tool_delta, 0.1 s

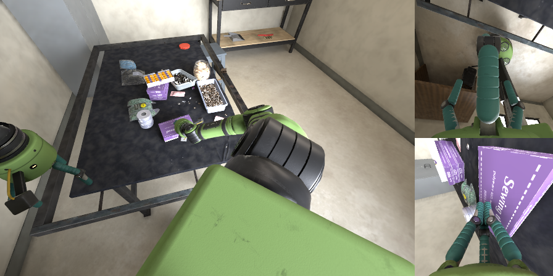R -163 652 603, -47 50 73, 66 75 -9, 2. L -332 375 157, 0 100 0, 51 0 86, 102. Camera 710, 0 79 61, 100 0 0

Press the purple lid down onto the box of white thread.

R494510507499500501498 L500500500
